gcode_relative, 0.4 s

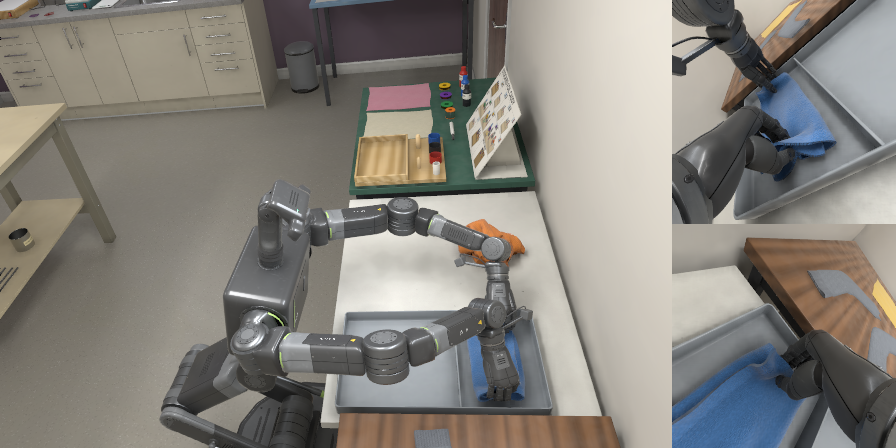R 655 -129 32, -5 12 -99, 40 -91 -13, 7, tips 12 35 124, 22 55 126, 3 59 127, -13 58 122, -29 59 110. L 640 72 33, 1 -15 -99, -7 99 -15, 5, tips 18 -38 123, 21 -59 126, 4 -58 125, -14 -59 123, -29 -59 110. Base. Camera 544 -1050 1305, -21 76 -61, 98 17 -13

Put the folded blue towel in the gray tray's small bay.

T1 G91 G1 X0.3 Y-4.1 Z3.4 A0.0 B0.0 C0.0 S38.7
T1 M100 (thumb) 0.2 -9.6 0.8
T1 M100 (index) -0.5 8.3 -1.5
T1 M100 (middle) -0.1 6.8 -2.2
T1 M100 (ring) 0.8 3.9 -0.5
T1 M100 (little) 1.9 4.4 -0.9
T2 G91 G1 X-0.2 Y3.1 Z3.8 A0.0 B0.0 C0.0 S38.1
T2 M100 (thumb) 0.1 9.4 -0.1
T2 M100 (index) 0.1 -6.2 -0.1
T2 M100 (middle) -0.5 -9.4 -0.7
T2 M100 (ring) 2.7 -1.2 -1.5
T2 M100 (little) 1.3 -6.3 -0.8
